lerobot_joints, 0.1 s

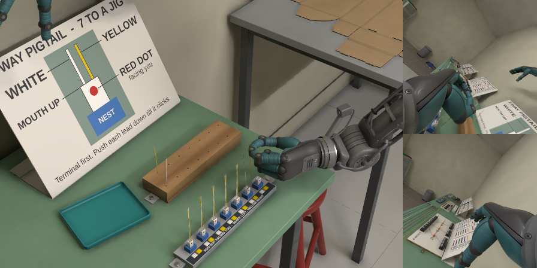R joints 8 7 -26 129 -8 -75 19, 517 -79 404, 40 7 -91, 90 16 41, 96, tips 15 -12 123, 21 106 124, 4 106 125, -13 107 122. L joints -44 28 -26 89 17 57 73, 197 150 136, 50 -87 -2, -86 -50 -13, 0, tips 19 -40 106, 20 -50 108, 6 -44 63, -10 -43 56. Torso joints 544. Base. Camera 830 818 941, -47 -61 -64, -79 62 -1
{"right_j1.pos": 8.4, "right_j2.pos": 7.4, "right_j3.pos": -26.0, "right_j4.pos": 129.4, "right_j5.pos": -8.1, "right_j6.pos": -75.2, "right_j7.pos": 18.8, "right_grip.pos": 100, "right_thumb_x.pos": 14.9, "right_thumb_y.pos": -12.1, "right_thumb_z.pos": 123.1, "right_index_x.pos": 21.1, "right_index_y.pos": 105.7, "right_index_z.pos": 124.2, "right_middle_x.pos": 3.9, "right_middle_y.pos": 106.3, "right_middle_z.pos": 125.3, "right_ring_x.pos": -12.5, "right_ring_y.pos": 106.7, "right_ring_z.pos": 121.6, "left_j1.pos": -43.6, "left_j2.pos": 27.6, "left_j3.pos": -26.2, "left_j4.pos": 88.6, "left_j5.pos": 17.0, "left_j6.pos": 56.5, "left_j7.pos": 72.9, "left_grip.pos": 0, "left_thumb_x.pos": 18.8, "left_thumb_y.pos": -40.0, "left_thumb_z.pos": 106.3, "left_index_x.pos": 19.7, "left_index_y.pos": -50.3, "left_index_z.pos": 107.8, "left_middle_x.pos": 6.5, "left_middle_y.pos": -44.5, "left_middle_z.pos": 63.3, "left_ring_x.pos": -10.1, "left_ring_y.pos": -43.3, "left_ring_z.pos": 55.9, "t1.pos": 543.9, "forward.pos": 0.0, "left.pos": 0.0, "turn_left.pos": 0.0}

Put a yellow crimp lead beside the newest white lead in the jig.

{"right_j1.pos": 8.5, "right_j2.pos": 7.4, "right_j3.pos": -26.0, "right_j4.pos": 129.4, "right_j5.pos": -8.1, "right_j6.pos": -75.2, "right_j7.pos": 18.8, "right_grip.pos": 100, "right_thumb_x.pos": 14.9, "right_thumb_y.pos": -12.0, "right_thumb_z.pos": 123.1, "right_index_x.pos": 21.1, "right_index_y.pos": 105.6, "right_index_z.pos": 124.3, "right_middle_x.pos": 3.9, "right_middle_y.pos": 106.3, "right_middle_z.pos": 125.3, "right_ring_x.pos": -12.6, "right_ring_y.pos": 106.7, "right_ring_z.pos": 121.6, "left_j1.pos": -43.2, "left_j2.pos": 27.6, "left_j3.pos": -26.2, "left_j4.pos": 88.2, "left_j5.pos": 17.0, "left_j6.pos": 56.5, "left_j7.pos": 73.2, "left_grip.pos": 0, "left_thumb_x.pos": 18.8, "left_thumb_y.pos": -44.0, "left_thumb_z.pos": 104.2, "left_index_x.pos": 20.4, "left_index_y.pos": -45.6, "left_index_z.pos": 104.8, "left_middle_x.pos": 6.5, "left_middle_y.pos": -44.5, "left_middle_z.pos": 63.2, "left_ring_x.pos": -10.1, "left_ring_y.pos": -43.3, "left_ring_z.pos": 55.8, "t1.pos": 543.9, "forward.pos": 0.0, "left.pos": 0.0, "turn_left.pos": 0.0}
